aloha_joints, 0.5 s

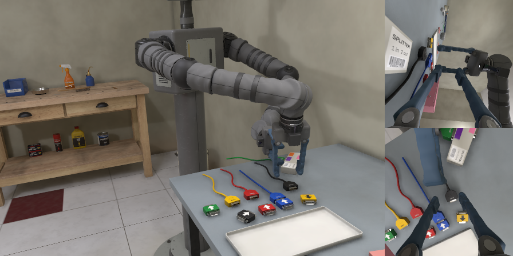R joints 82 22 -93 44 -110 101 -148, 669 -215 65, -13 17 -98, 68 73 4, 55. L joints 69 9 -116 82 -38 -57 59, 614 -183 95, 71 -70 2, -1 1 100, 38. Camera 1143 -1040 492, -70 65 -29, 69 72 -6
[1.200, 0.149, -2.032, 1.425, -0.659, -0.988, 1.028, 0.30, 1.431, 0.392, -1.628, 0.773, -1.916, 1.763, -2.588, 0.44]

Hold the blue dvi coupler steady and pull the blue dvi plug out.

[1.225, 0.103, -2.063, 1.282, -0.847, -0.841, 1.203, 0.31, 1.458, 0.472, -1.676, 0.858, -2.050, 1.600, -2.741, 0.38]
